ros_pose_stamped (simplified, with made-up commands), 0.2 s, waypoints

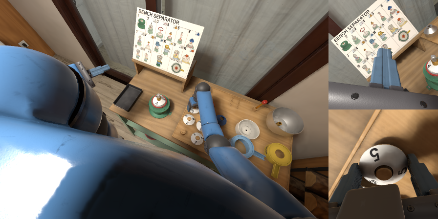R 551 27 42, 0 0 -100, 70 -71 0, 77. L 323 410 453, 92 -33 -21, -39 -63 -67, 0. Base. Camera 86 28 852, 40 20 -90, 45 -89 0
right_pose: {position: {x: 0.5505, y: 0.0274, z: 0.0421}, orientation: {x: 0.925, y: 0.380, z: 0.000, w: 0.002}}
right_gripper: {position: 0.0772}
left_pose: {position: {x: 0.3228, y: 0.4103, z: 0.4530}, orientation: {x: -0.662, y: 0.411, z: -0.613, w: 0.129}}
left_gripper: {position: 0.0000}
base: {forward: 0.0000, left: 0.0000, turn_left: 0.000}

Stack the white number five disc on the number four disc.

right_pose: {position: {x: 0.5507, y: 0.0274, z: 0.0543}, orientation: {x: 0.925, y: 0.380, z: 0.000, w: 0.002}}
right_gripper: {position: 0.0733}
left_pose: {position: {x: 0.3229, y: 0.4104, z: 0.4530}, orientation: {x: -0.662, y: 0.411, z: -0.613, w: 0.129}}
left_gripper: {position: 0.0002}
base: {forward: 0.0000, left: 0.0001, turn_left: 0.000}
